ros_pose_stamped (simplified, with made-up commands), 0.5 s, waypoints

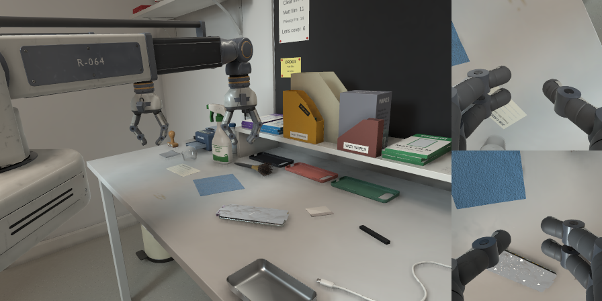R 561 -489 917, -1 -1 -100, 34 -94 1, 27, tips 0 -23 145, 12 21 147, -12 21 147. L 580 -200 914, 2 0 -100, -14 99 0, 29, tips 0 24 146, 12 -22 147, -12 -22 147. Camera -303 -602 1138, 94 18 -28, 17 -98 -6
right_pose: {position: {x: 0.5609, y: -0.4894, z: 0.9173}, orientation: {x: 0.985, y: 0.172, z: -0.007, w: 0.005}}
right_gripper: {position: 0.0274}
right_thumb: {thumb_x: 0.0000, thumb_y: -0.0235, thumb_z: 0.1453}
right_index: {index_x: 0.0115, index_y: 0.0210, index_z: 0.1465}
right_middle: {middle_x: -0.0115, middle_y: 0.0210, middle_z: 0.1465}
left_pose: {position: {x: 0.5800, y: -0.1997, z: 0.9143}, orientation: {x: -0.071, y: 0.997, z: 0.001, w: 0.011}}
left_gripper: {position: 0.0287}
left_thumb: {thumb_x: 0.0000, thumb_y: 0.0236, thumb_z: 0.1457}
left_index: {index_x: 0.0115, index_y: -0.0223, index_z: 0.1466}
left_middle: {middle_x: -0.0115, middle_y: -0.0223, middle_z: 0.1466}

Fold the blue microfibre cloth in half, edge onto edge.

right_pose: {position: {x: 0.5949, y: -0.4721, z: 0.8957}, orientation: {x: 0.984, y: -0.176, z: -0.014, w: 0.004}}
right_gripper: {position: 0.0299}
right_thumb: {thumb_x: 0.0000, thumb_y: -0.0238, thumb_z: 0.1459}
right_index: {index_x: 0.0115, index_y: 0.0225, index_z: 0.1470}
right_middle: {middle_x: -0.0115, middle_y: 0.0225, middle_z: 0.1470}
left_pose: {position: {x: 0.5619, y: -0.2184, z: 0.8928}, orientation: {x: 0.297, y: 0.955, z: -0.006, w: 0.011}}
left_gripper: {position: 0.0301}
left_thumb: {thumb_x: 0.0000, thumb_y: 0.0237, thumb_z: 0.1460}
left_index: {index_x: 0.0115, index_y: -0.0233, index_z: 0.1471}
left_middle: {middle_x: -0.0115, middle_y: -0.0233, middle_z: 0.1471}
